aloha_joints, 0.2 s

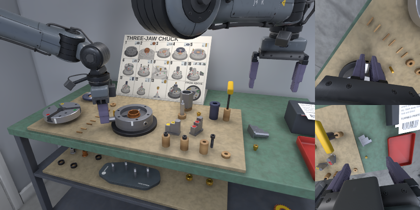R joints -12 -10 35 110 -17 -95 -20, 300 -400 186, 0 0 -100, 0 -100 0, 94. L joints -7 23 -50 94 -27 -69 20, 203 91 51, 0 0 -100, 85 52 0, 17. Torso joints 786. Base. Camera -302 -285 382, 85 31 -43, 33 -94 -2
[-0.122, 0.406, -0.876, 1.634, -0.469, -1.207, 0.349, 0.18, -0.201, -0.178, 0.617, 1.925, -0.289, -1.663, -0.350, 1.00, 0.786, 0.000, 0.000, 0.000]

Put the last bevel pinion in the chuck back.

[-0.104, 0.378, -0.880, 1.612, -0.466, -1.216, 0.346, 0.00, -0.198, -0.176, 0.619, 1.924, -0.289, -1.664, -0.352, 1.00, 0.786, 0.000, 0.000, 0.000]
